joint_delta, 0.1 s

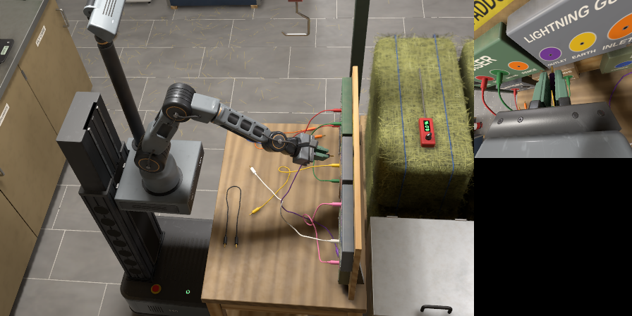R joints 1 22 104 -60 -11 -108, 666 23 260, 85 16 -50, 2 -97 -26, 11. Torso joints 524. Base. Camera 699 -1162 1812, -17 59 -79, 98 14 -10

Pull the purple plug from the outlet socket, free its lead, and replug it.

R500495508510499489489
